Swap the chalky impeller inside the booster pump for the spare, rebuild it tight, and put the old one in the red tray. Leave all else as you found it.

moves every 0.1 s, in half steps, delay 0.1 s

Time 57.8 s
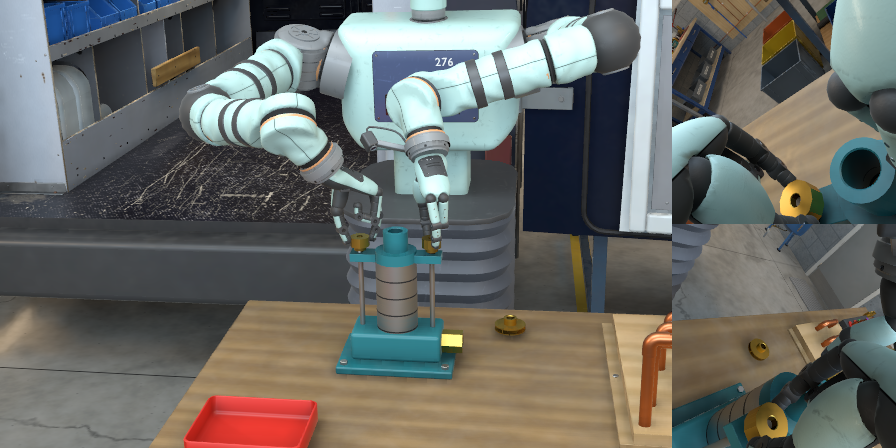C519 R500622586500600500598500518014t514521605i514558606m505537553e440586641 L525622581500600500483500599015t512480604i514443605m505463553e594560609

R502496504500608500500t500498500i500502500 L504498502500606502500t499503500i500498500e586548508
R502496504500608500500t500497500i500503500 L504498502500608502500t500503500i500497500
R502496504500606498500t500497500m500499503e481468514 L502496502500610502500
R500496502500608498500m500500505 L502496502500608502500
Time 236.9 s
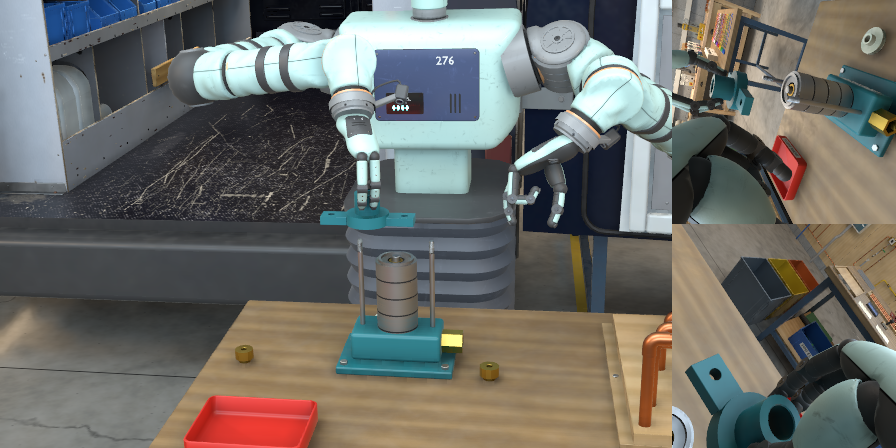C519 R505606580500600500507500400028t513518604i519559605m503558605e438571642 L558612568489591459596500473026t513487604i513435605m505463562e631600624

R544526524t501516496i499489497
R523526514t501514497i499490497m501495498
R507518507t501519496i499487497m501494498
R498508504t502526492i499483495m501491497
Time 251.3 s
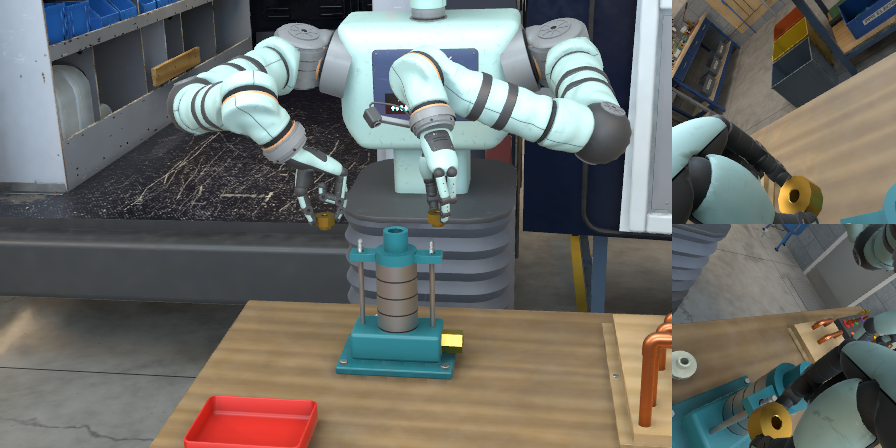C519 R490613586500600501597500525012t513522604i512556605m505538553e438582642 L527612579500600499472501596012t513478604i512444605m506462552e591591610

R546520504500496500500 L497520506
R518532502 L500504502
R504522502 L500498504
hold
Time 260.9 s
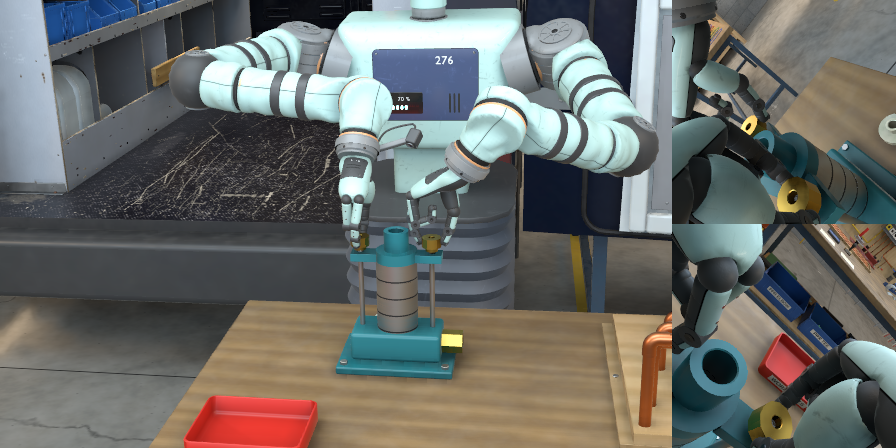C519 R500623586501600500452501412012t512522604i513557605m506537555e445568638 L525622581500600500588500453012t514477604i513443605m506463553e597597612

R502496502 L500496502500522500500
R500496502500504502500
hold
R502496502
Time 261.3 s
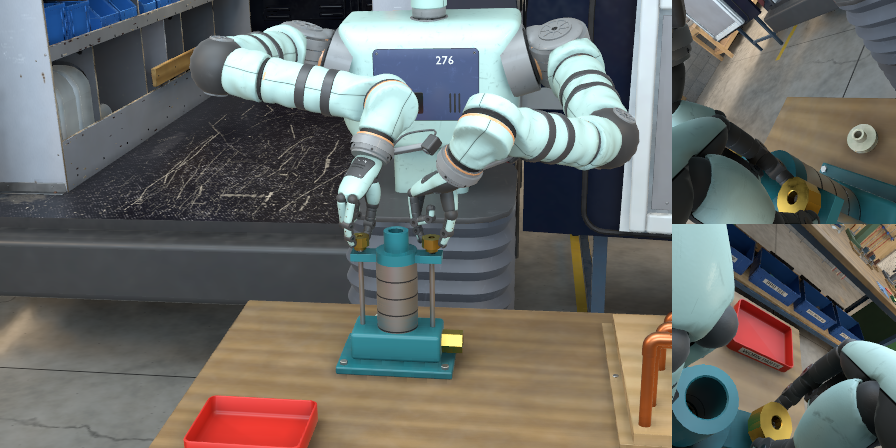C519 R500623586500600500437500422012t512522604i513556605m506537553e448566637 L525622581499600500578501437012t514477604i513443605m506463553e594596611

R502496502500498500500t502510498i502488497m500501500 L502496502500498498500t498490498i501512497
R502496502500494500500t501503499i501496499m500501500 L502496502500494498500t499497499i500504499
R502496502500482500500t500499500i500501500m500499500 L502496502500482500500t500501500i500499500
R502498502500446500500t500499500i500501500m500499500 L502498502498446500500t500501500
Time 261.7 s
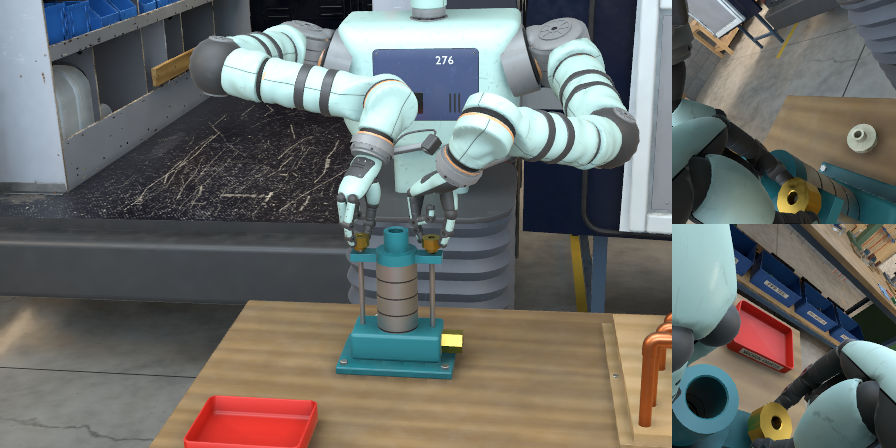C519 R500623586500600500440500420013t512521604i513557605m506538553e446567637 L525622581500600500580500440013t513478604i513442605m506463553e596596611

R502498502502412498500t500498500i500502500 L502498502500410500500t500501500i500498500
R500498504500396500500t500498500i500502500 L500496504500396500500t500502500i500499500e565526518
R498498504498392500500t500496500i500503500 L500496504500392500500t500503500i500497500
R498496504500390498500t500497500i500503500m500500502 L500496502500392502500
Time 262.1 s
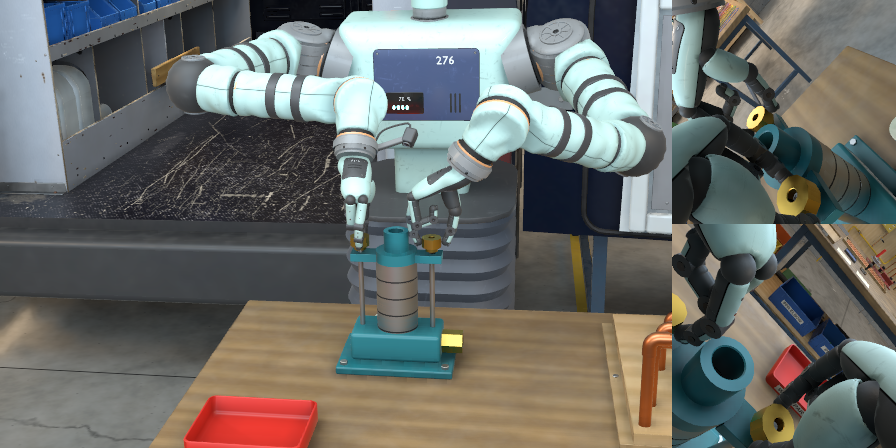C519 R500623586500600501492501400016t512519604i513559605m506537553e435576644 L526622581501600500600499493016t513479604i513439605m506463553e607600614

R498496502500390498500m500500504 L500498502500392502500t500503500i500499500m500500502e518494502
R500498500500392498500m500500505 L500498502500392500500t500503500m500500505
R500498500500392498500i500501500m500500505 L500496500500392500500
R500498500500392498500m500500505 L500496500500392500500m500500505
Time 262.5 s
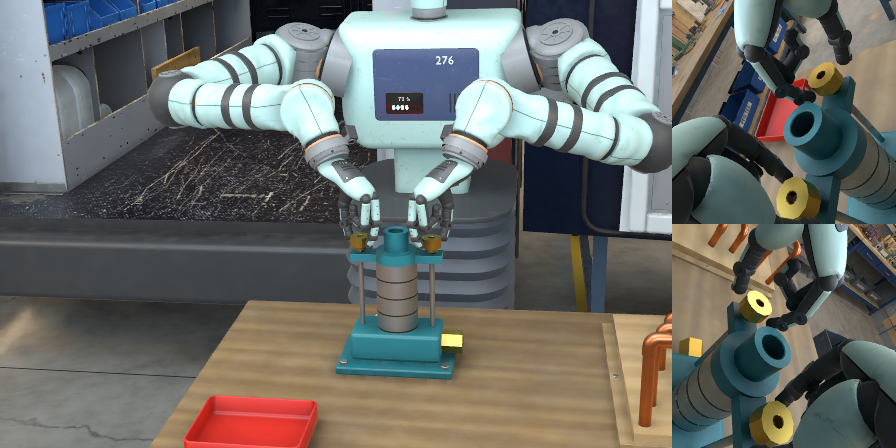C519 R500623587499600501569501428020t512517604i513562605m506537557e427582650 L526623582501600500573499569020t513483604i513438605m506463555e611598614

R500498500500392498500 L500496502500392500500i500499500m500500504
R502496502500392500500 L502496502500390500500m500501504
R504496504498398500500 L502496502498398500500
R504496504498436500500m500500501 L502494502498438498500e449460491
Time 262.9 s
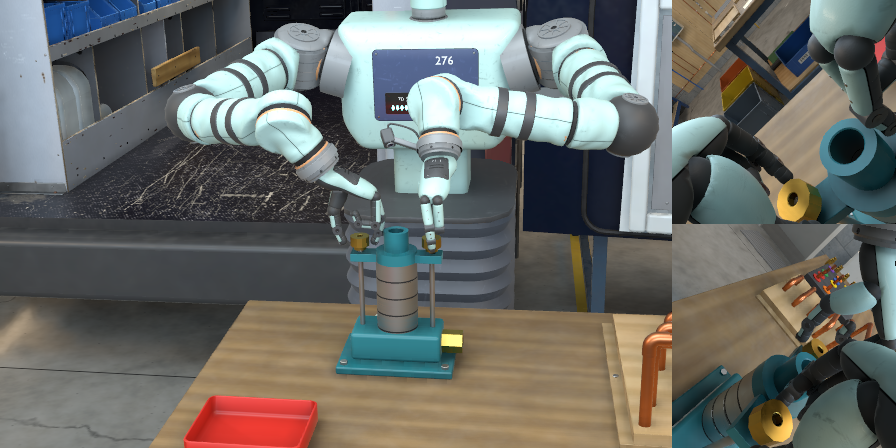C519 R499623586500600501600500502020t512516604i513562605m506536561e437586643 L525623581500600501498499600021t513484604i513437605m506463561e599589610

hold
L502496504500496500500
hold
R502496502500500500500
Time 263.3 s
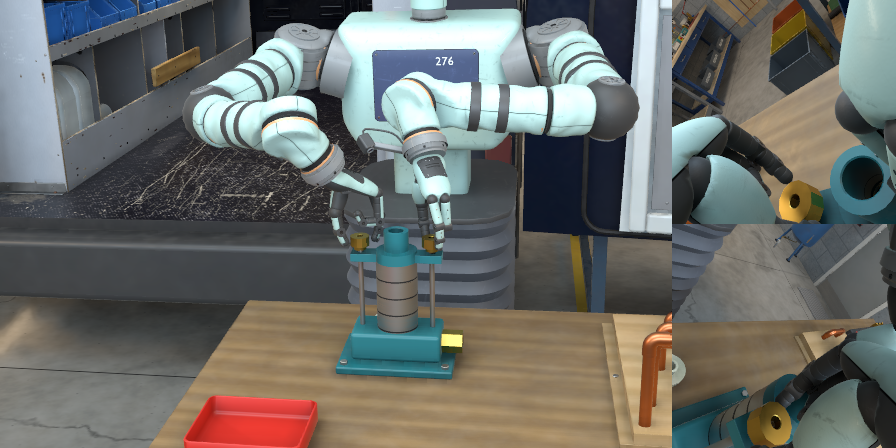C519 R500623586500600500596500529020t512516604i513563605m506536562e443586640 L526622581500600500470500596021t513484604i513437605m506464562e593583609

hold
hold
R500498502
R500498504 L500498504
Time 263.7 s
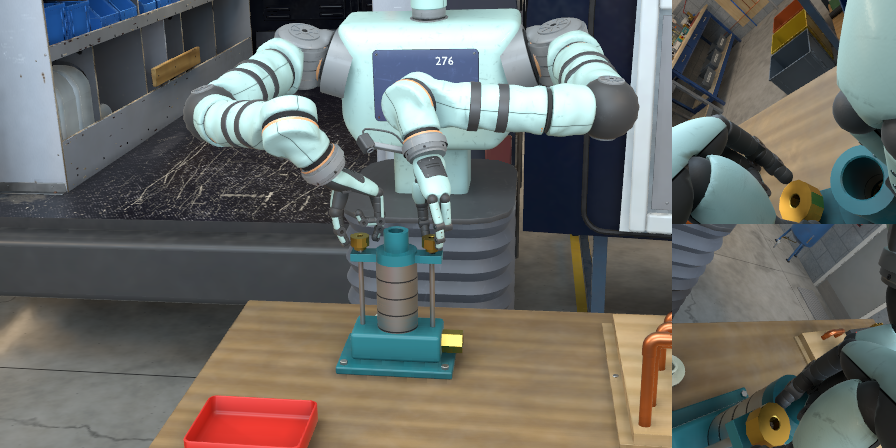C519 R500622586501600500596499529020t512516604i513563605m506536562e443586640 L526622581500600500470500595021t513484604i513437605m506464562e593583609

R500500504 L499498506
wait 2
R500496502
hold
Rt501504501i500495500 Lt500495500i500505500
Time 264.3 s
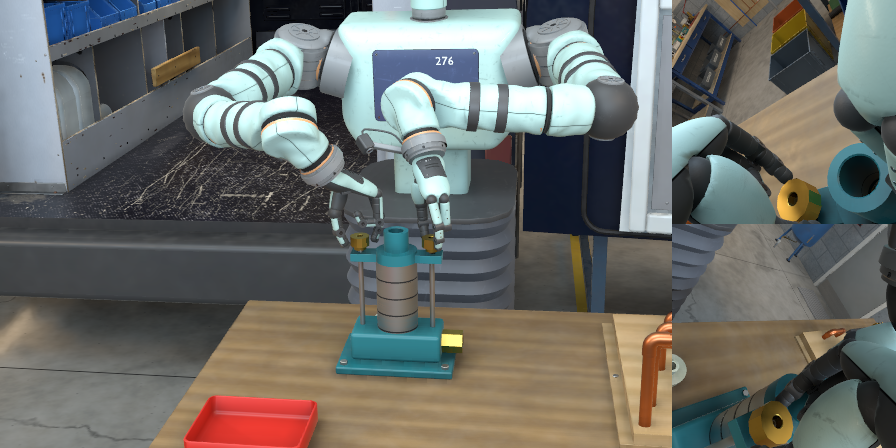C519 R500623586500600500596499529020t512516604i513563605m506536562e443586640 L525622581500600500470500596021t513484604i513437605m506464562e593583609

Rt500510500i500490500 L502498502500502500500t499490500i500510500
Rt501504500i501496500 Lt500496500i501504500
R502498502500502502500t501509498i501491498m500500498 Lt500501500i500501500
R502498502500506500500t501513496i502486495m500500497 L502496502500504500500t500496499i500505499
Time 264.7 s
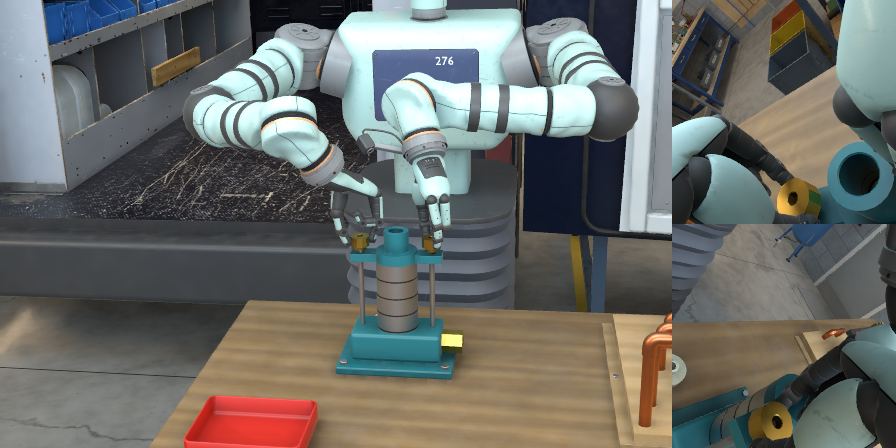C519 R500623586500600500596500529013t513521604i513558606m506536562e443586640 L525622581500600500471500596014t513480605i513442606m506464562e593584609

R500496502500510500500t502514496i502485495 L502496502500510500500t500489497i501512497m500500498
R500496504500534500500t502515496i502484496m500500497 L500496504500534500500t501483496i502517495m500500497
R500498504500574500500i502484496m500500497 L500498504502574500500
R500496502500600500500 L502498504500598502500t501484496i503516495m500500497
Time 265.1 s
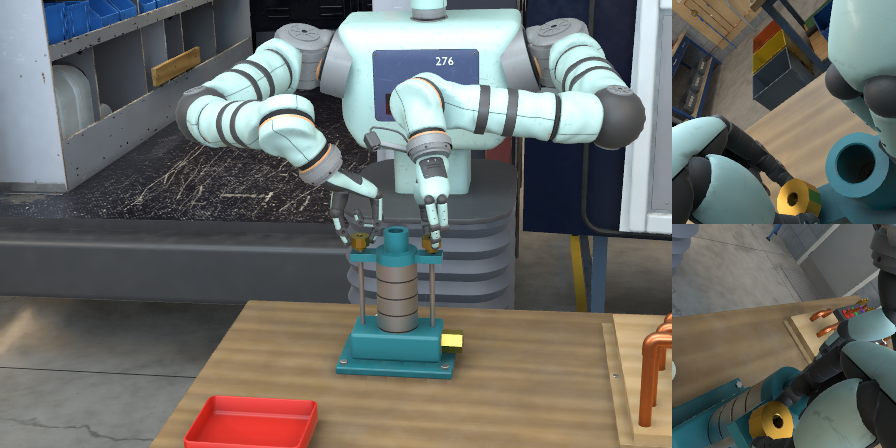C519 R500623586500600500600500499012t512522604i513557605m506537558e436587644 L525623581501600501501499600012t513478604i512444605m506464560e599591610

R500496504500606500500m500500497 L502496504498606502500m500500497
R500498504498608500500 L500498502500608500500
R500498502498608500500 L500498502500610500500m500500497
R500498502500608498500m500500498e500472498 L502498502500608502500
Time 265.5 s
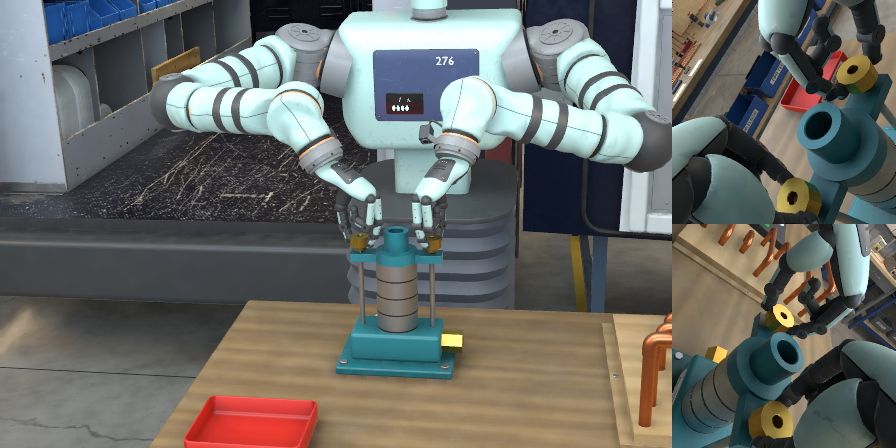C519 R500623586499600501574501433012t512523604i513557605m506537555e428583649 L525623581501600501567499575011t513477604i513443605m506464557e609598614

R500498502500608498500 L500498502500608502500e495516506
R502498504498608500500 L500498502500608500500m500500498
R502498502498608502500m500501499 L502498504502608500500
R500496502500608502500 L500496502502608500500
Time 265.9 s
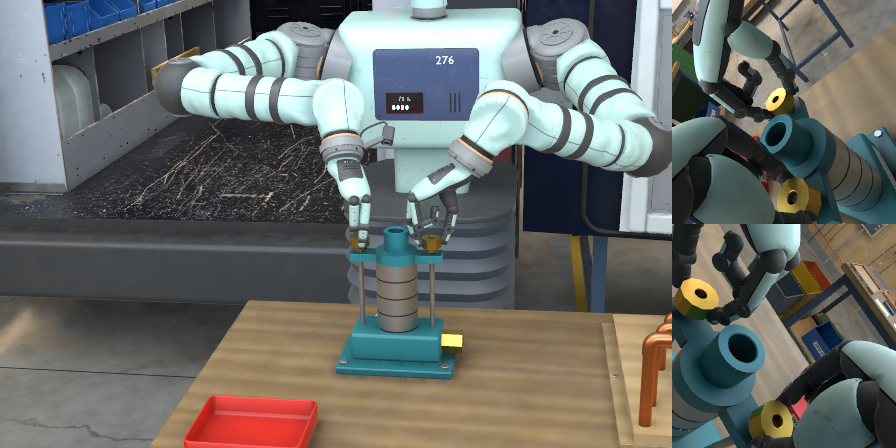C519 R500623587501600500501500400012t513523604i513557605m506537554e431576646 L525623581501600500600499502011t513477604i513443605m506464555e609601615

R500496502500608502500 L500496502500608500500t501486496m500499499
R502496502500584502500 L502496504498584502500
R500496502498540502500 L502496504500540502500
hold
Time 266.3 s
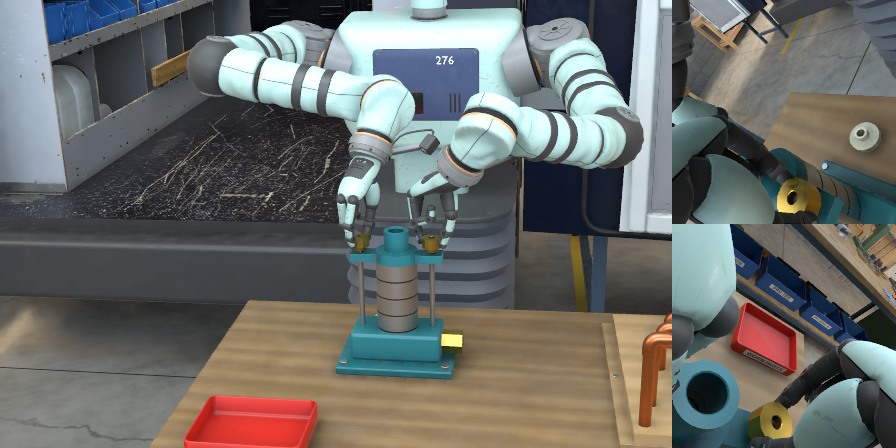C519 R500623586500600500439500421012t513522604i513556605m506538553e447566637 L525623581499600500578501438012t513477604i513443605m506463553e596595611

Rt502514496i502488496
Rt502516495i502486495
R500496502502498500500t501508498i501493498 L500496502498496500500t501493498i501509498
R502496502500492500500t500501500i499500500 L500496504498490500500t501500500i500501500
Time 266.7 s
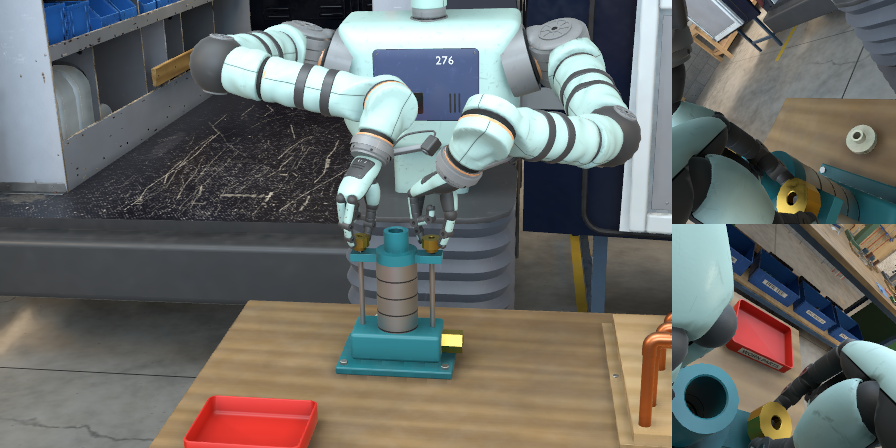C519 R500623586500600500438500422013t513521604i513556605m506538553e448566637 L525623581499600500578501437012t513477604i513443605m506463553e595595611

R502496504500466500500t500499500i500501500 L502496504500464498500t500501500i500499500e522518506
R500498504502426498500t500499500i500502500 L502498502500424498500t500501500i500498500
R500498504500400498500t500498500i501502500 L500498502500400500500t500502500i500498500
R500496504498392500500t500497500i501502500 L500496502500394500500t500503500i500498500
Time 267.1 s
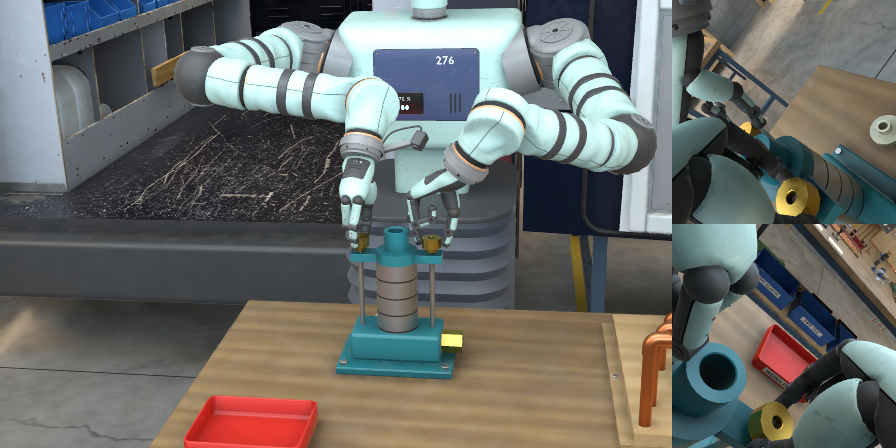C519 R500623586500600501482501402016t513520604i513559605m506538553e436574643 L526623581501600500598499483015t513479604i513440606m506463553e605599613

R500498502500392500500t500496500i500504500m500499503 L500496504500392502500t500505500i500496500m500501503e547506513
R500498502500392498500m500499506 L500496504498392502500m500501506
R500498502500390498500m500499506 L502498502500392500500m500501506
R498498500500392498500m499500505 L500498500500392500500i499500500m499500505e483484490
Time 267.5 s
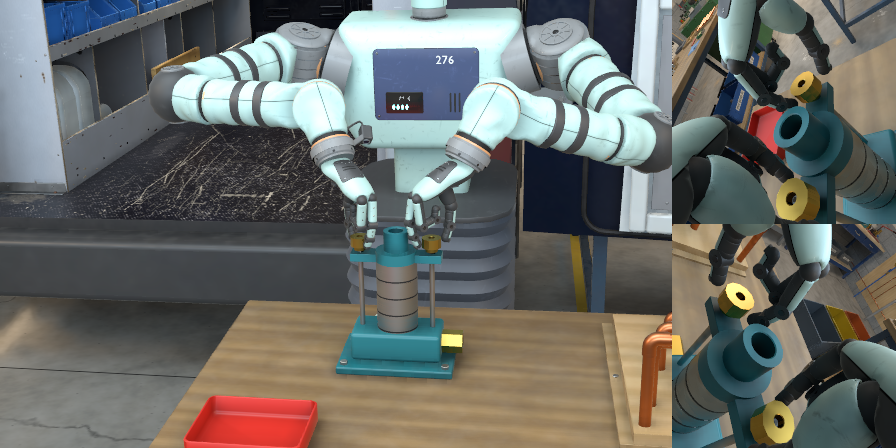C519 R500623587499600501552501415021t513516604i513563605m506536557e428579649 L526623582501600500585499552020t512484604i513437606m506464557e612599615

R500496498500392498500m499500504 L500496500500392502500m499500504
R502496500500392498500 L500496502500392502500
R502496502500390498500m500500502 L500498502500392500500
R502496504500390498500 L500496502500390498500
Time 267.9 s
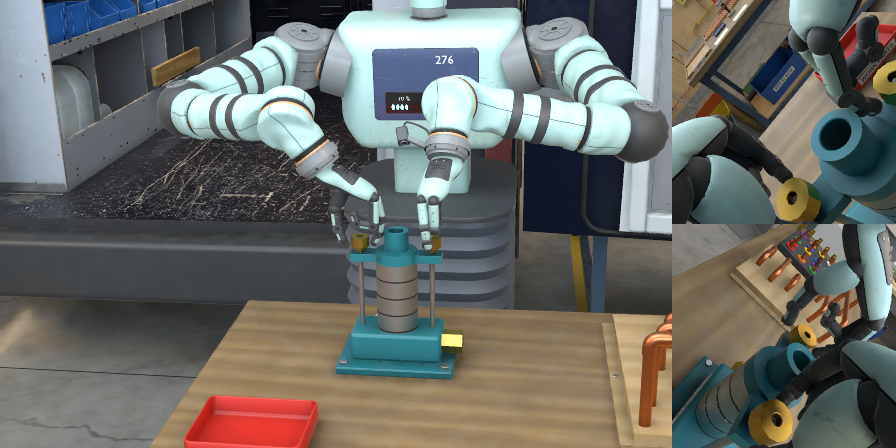C519 R499623586499600501598501481021t513516604i513563605m505536562e431585647 L525623582500600501519499598021t512484604i512437606m505464562e606594612

R504496504498416500500 L502494502498416498500
R504496502498460500500 L502494502498460498500
hold
L502496504
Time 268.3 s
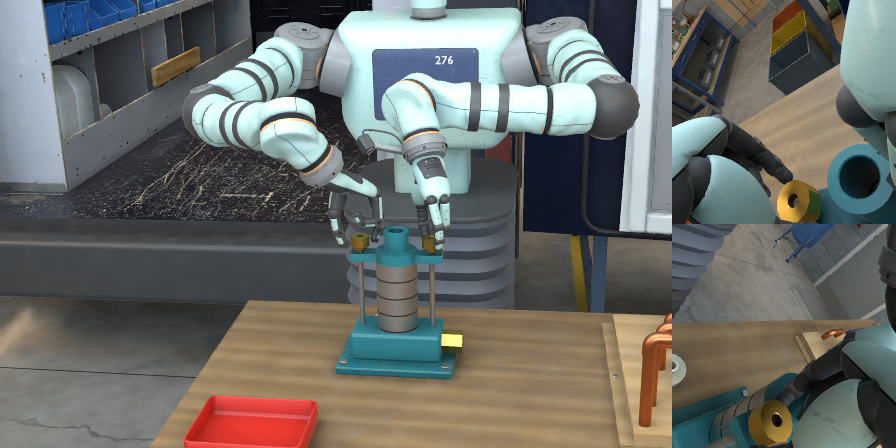C519 R500623586501600500595499530021t513516604i513563605m505536562e443586640 L525623581500600500470500595021t512484604i512437606m505464562e593583609

hold
hold
Rt500502500i500497500 Lt500497500i500505500
R502498502500502500500t500508500i500492500 L500498502500502500500t500492500i500507500
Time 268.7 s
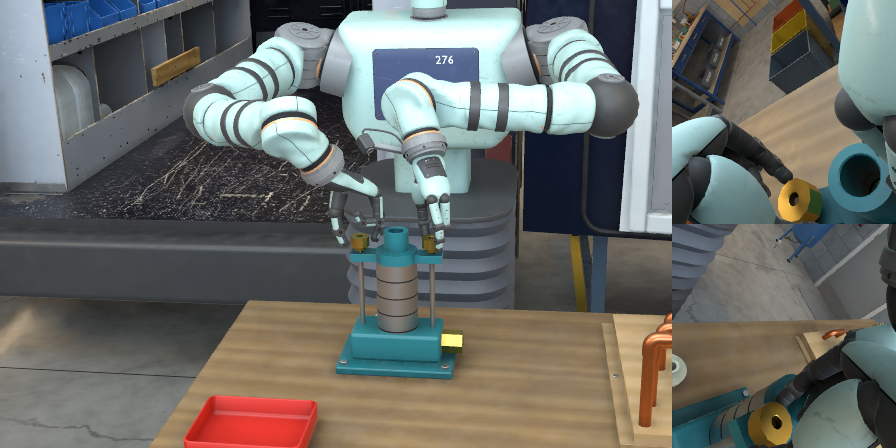C519 R500623586500600500595500530021t513516604i513563605m505536562e443585640 L525622581500600500470500596020t512484604i512438606m505464562e593583609

Rt500501500i500497500 Lt500490500
R500498504500502502500t500507499i500494499m500500499 L502496504500502500500t500496500i500507499
R500498504500506502500t500501500i500498500m500501500 L502496502500506500500i501505499
R502496502500518500500t500507499i501492499m500500499 L502498502500518500500t501493498i502511497m500499498
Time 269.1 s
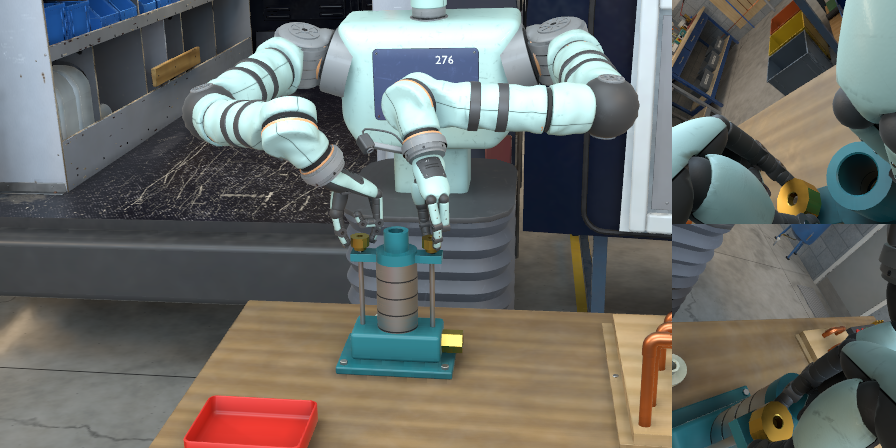C519 R500623586500600500596500528014t513521604i513559605m505536562e443585640 L525622582500600500472500596013t513479605i512442606m505464562e593583609

R502496502500554500500t501511498i502487497m500500497 L502498504500554500500t501486496i502516495m501500497
R500498502500590500500t501513497i502485496 L502498504502590500500t501484495i502516495
R500498504498604500500t501511497i501488497m500500497 L502496504500604502500i503518495m500500497
R500496504498608500500t502512496i501487496m500500497 L502496502500608502500
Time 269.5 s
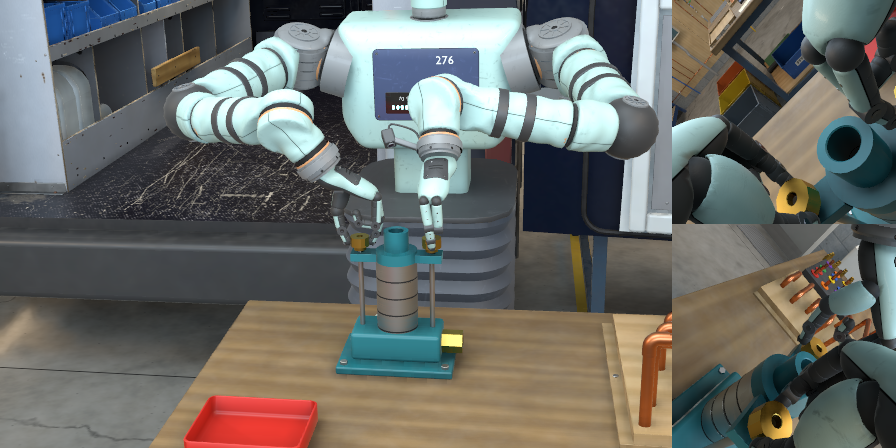C519 R500623586499600501598501479012t512522604i513557605m505537559e434586645 L525623582501600501521498598011t514478604i512443605m506464559e601592611

R500496502500608498500t503513496i502486495 L502498502500608500500t500486496m500500497
R500498502500608498500t503514496i502485495m500500497 L502496502500608502500i502518494e529528515
R500498504498608500500 L502496502500608502500
R500496504498608500500i501486496m500500498 L502496502500608502500m500500497
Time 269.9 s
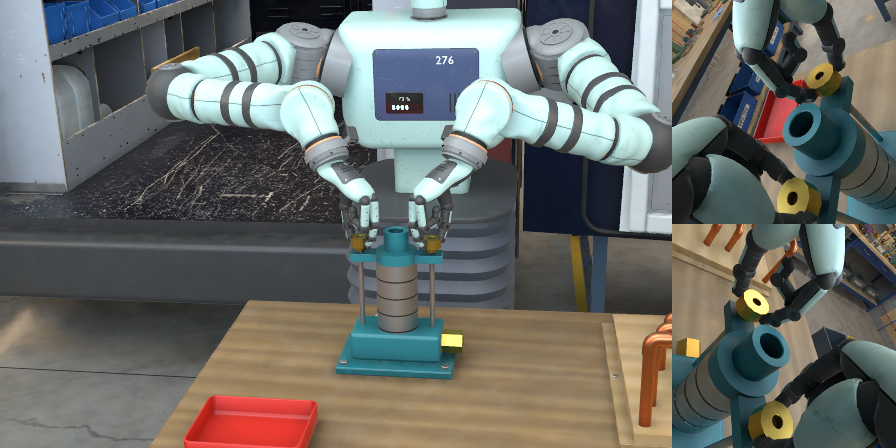C519 R500623586500600501551501414012t512522604i513557605m505537556e427578650 L525623581501600500586499551011t513478604i513443606m506464556e612599615

R502496502500608500500 L502496502502608502500
R502496502500608502500m500501498 L502496502502608500500
R500496502500608504500 L502496502500608500500
R500496502500600504500 L502496502500602502500m500499499
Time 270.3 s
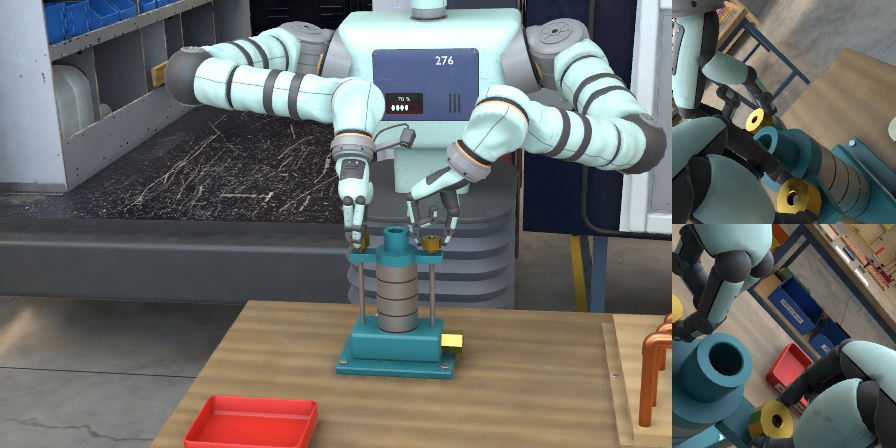C519 R500623587501600501471501404012t513523604i513557605m505537554e436571643 L525623581501600500596499471011t514478604i513443606m506464553e606599613

R500494502498562504500 L502496502500562500500
R500494502498522502500t501509498i501491498m500500499 L500496502500520500500
Rt501505499i501495499
R500496502
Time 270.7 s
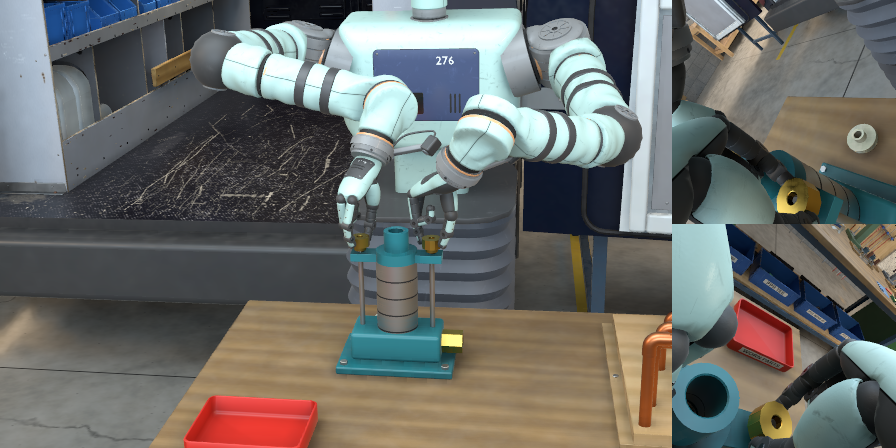C519 R500623586500600499437500422013t513522604i513557605m505538553e448564637 L525623581499600500578501437012t513478604i513443606m505463553e595595611

hold
Rm500500501
hold
R502496502
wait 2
R500496504500494500500t501505499i501496499 L502496502500496500500t500489497i502514496
R500496504500482500500t500502500i500499500 L502496502500482498500t500496499i501505499
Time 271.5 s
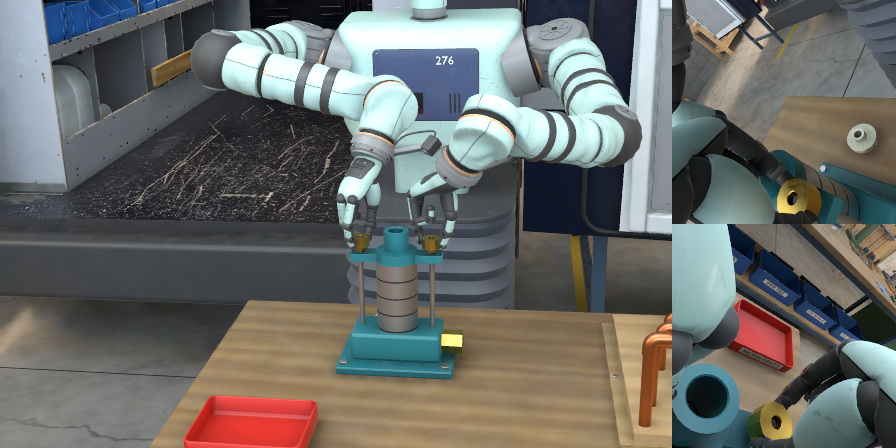C519 R500623586500600500437500422013t513521604i513557605m505538553e448564637 L525623581500600500578500438012t513478604i513443606m505463553e595595611

R502496502502448500500t500499500i500501500 L502496502500446498500t500501500i500499500e537524510
R502496502502412500500i500501500 L502496502498410500500t501501500i500499500
R500496504500394500500t499498500i500501500 L502496502498394500500t501502500i500499500
R500498504498390498500t499497500i500502500 L500498504500392502500t501503500i500499500
